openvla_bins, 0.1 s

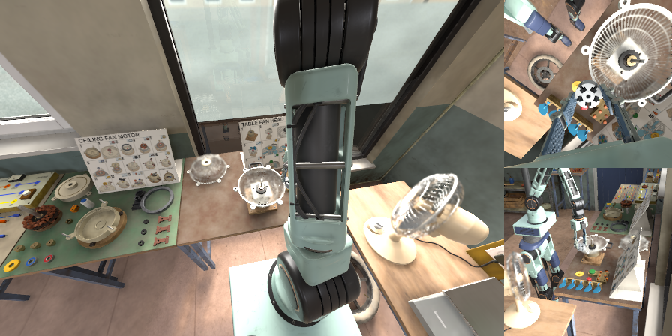R 175 53 733, 1 66 75, -92 -29 27, 55. Base. Camera 789, 0 -66 -75

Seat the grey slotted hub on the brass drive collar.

109 123 125 127 114 111 85 128 128 128
